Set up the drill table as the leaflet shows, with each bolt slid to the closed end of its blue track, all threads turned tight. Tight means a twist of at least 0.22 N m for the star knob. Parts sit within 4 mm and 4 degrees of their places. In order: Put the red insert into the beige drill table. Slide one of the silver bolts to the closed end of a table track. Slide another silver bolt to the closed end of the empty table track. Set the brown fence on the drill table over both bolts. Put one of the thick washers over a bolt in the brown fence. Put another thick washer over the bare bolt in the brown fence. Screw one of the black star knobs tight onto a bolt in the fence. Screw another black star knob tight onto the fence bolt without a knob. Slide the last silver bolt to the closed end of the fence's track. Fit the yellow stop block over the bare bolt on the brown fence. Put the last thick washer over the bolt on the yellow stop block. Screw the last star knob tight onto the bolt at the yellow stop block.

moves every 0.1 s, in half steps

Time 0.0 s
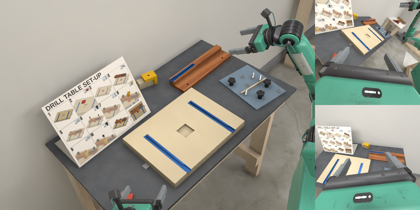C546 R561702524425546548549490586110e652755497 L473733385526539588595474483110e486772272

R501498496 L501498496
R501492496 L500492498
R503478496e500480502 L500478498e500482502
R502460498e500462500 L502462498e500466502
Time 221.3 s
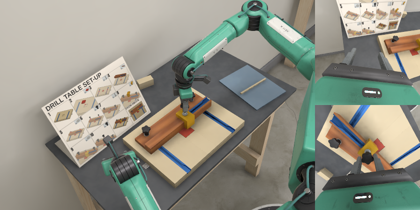C546 R509764499499600500513500401037e584690551 L442751428471567568592501538070e506755322

R502506498
hold
hold
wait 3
R502496498
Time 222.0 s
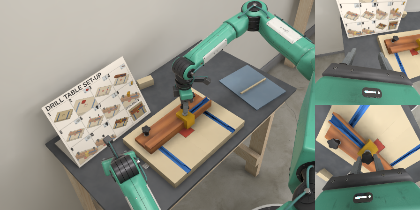C546 R509765499499600500513500401037e584691551 L442751428471567568592501538070e506755322

hold
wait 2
R502500498
R502504498
R502508500
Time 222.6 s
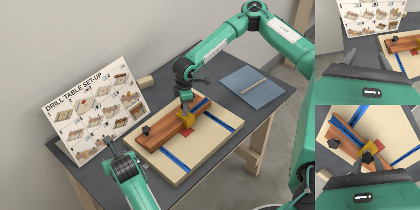C546 R509765498499600500513500401037e584691551 L442751428471567568592501538070e506755322

R502508500
R502498498
R502498500
hold
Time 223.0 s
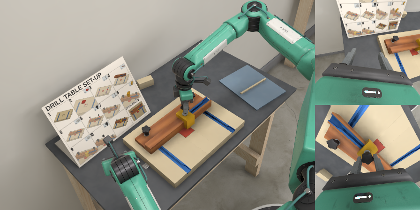C546 R509765498499600500513500401037e584691551 L442751428471567568592501538070e506755322

hold
hold
hold
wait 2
R502494500
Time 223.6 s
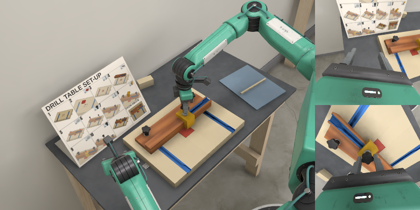C546 R509765499499600500513500401037e584691551 L442751428471567568592501538070e506755322

hold
R500496500
R500502500
R500504500
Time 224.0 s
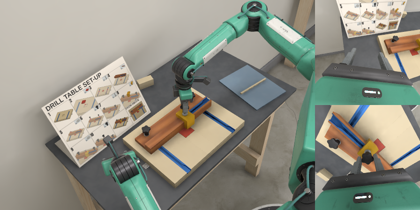C546 R509765499499600500513500401037e584691551 L442751428471567568592501538070e506755322

R502506500
R502506498
R502508498
R502506498
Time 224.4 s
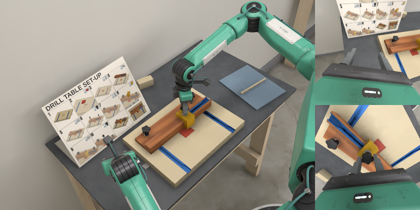C546 R509767499499600500513500401037e584692551 L442751428471567568592501538070e506755322

R502504500
R502498500
hold
hold
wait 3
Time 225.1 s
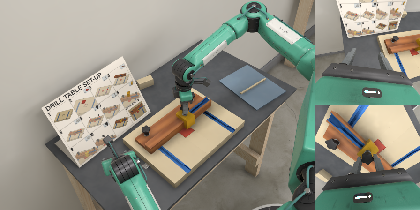C546 R509767499499600500513500401037e584692551 L442751428471567568592501538070e506755322

R502498498502546500500
R500498498500594500500
R500498498500612500500e493494495
R500498498500612502500
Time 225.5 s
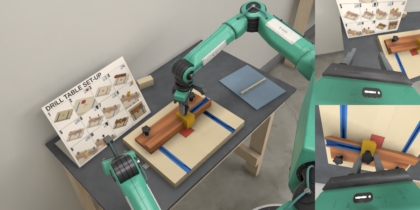C546 R509767499500600501451501413037e583692551 L442751428471567568592501538070e506755322

R501498496500612502500
R501498496497614504500
R501498496497612504500e500498500
R501500496497614504500
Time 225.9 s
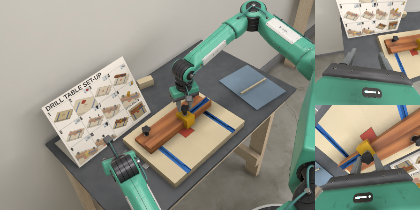C546 R509767499500600501402500478037e583691551 L442751428471567568592501538070e506755322

R499500496499614504500e496496497
R498500498499614504500
R498500498499614504500e498494498
R498500500499614504500
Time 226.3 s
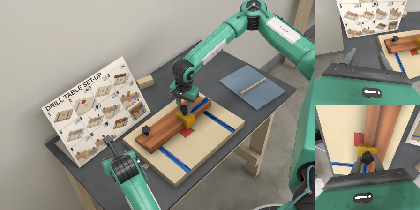C546 R509767499500600501419500558037e583689550 L442751428471567568592501538070e506755322

R498500498499612504500
R498500498499612504500e496496497
R498500500499614504500
R498500500500614502500
